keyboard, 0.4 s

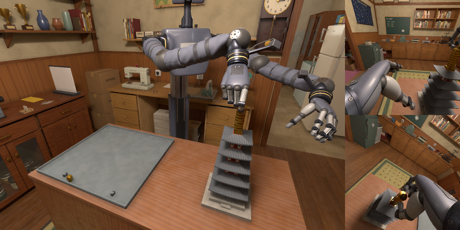R 208 210 480, 13 99 -5, -38 0 -93, 22, tips 17 21 107, 17 72 108, 7 44 65, -10 41 58, -22 40 52. L 420 286 490, -67 71 -21, -1 28 96, 96, tips 15 12 123, 21 -106 124, 4 -106 125, -13 -107 122, -28 -104 102. Base. Camera 580, -1 42 91, 100 1 0

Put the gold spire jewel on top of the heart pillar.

R> a1 r5 w1 middle 0 -1 5 ring -1 1 4 little 0 1 3
